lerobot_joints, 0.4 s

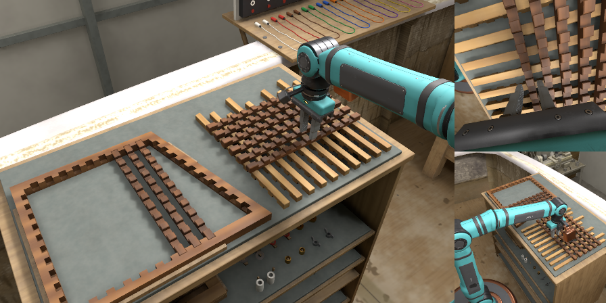R joints -10 -4 105 0 79 86, 607 94 74, 0 0 -100, 97 25 0, 28. Camera -143 564 788, 70 -22 -67, -32 -95 -2
{"j1.pos": -9.8, "j2.pos": -4.1, "j3.pos": 104.7, "j4.pos": -0.1, "j5.pos": 79.0, "j6.pos": 85.6, "grip.pos": 26}

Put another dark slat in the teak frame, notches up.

{"j1.pos": -9.8, "j2.pos": -3.8, "j3.pos": 106.9, "j4.pos": -0.1, "j5.pos": 76.5, "j6.pos": 85.6, "grip.pos": 26}
